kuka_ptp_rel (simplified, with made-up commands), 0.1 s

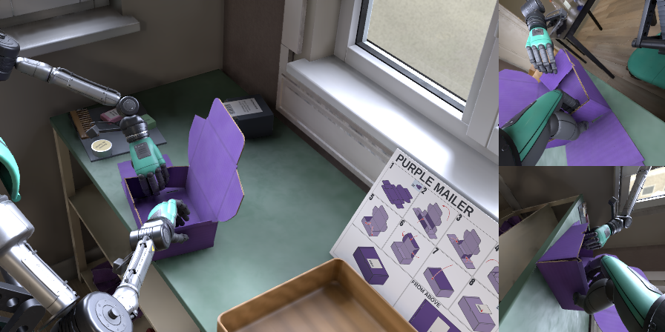R joints 34 52 -67 106 30 -15 -29, 477 -86 73, 67 5 -74, 9 99 15, 26, tips 15 30 124, 20 75 126, 5 67 124, -12 66 121, -27 68 109. L joints 64 38 -89 68 116 -49 -97, 505 131 26, 18 -5 -98, 21 98 -1, 0, tips 15 -42 124, 23 -53 125, 4 -55 125, -13 -49 121, -28 -51 110. Torso joints 291. Base. Camera -31 -1057 1141, 45 64 -62, 83 -55 5

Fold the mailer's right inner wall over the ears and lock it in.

R: PTP_REL {A1 0.14, A2 -0.09, A3 -0.13, A4 -0.18, A5 0.11, A6 0.06, A7 -0.05}
R: GRIP(28.4)
R: SET_thumb({thumb_x 0.3, thumb_y -1.3, thumb_z 0.4})
R: SET_index({index_x -0.1, index_y 1.7, index_z 0.0})
R: SET_middle({middle_x 0.0, middle_y 1.9, middle_z 0.6})
R: SET_ring({ring_x 0.0, ring_y 1.6, ring_z 0.0})
R: SET_little({little_x 0.0, little_y 1.6, little_z 0.0})
L: PTP_REL {A1 -0.01, A2 -0.08, A3 0.01, A4 -0.14, A5 0.03, A6 -0.04, A7 -0.05}
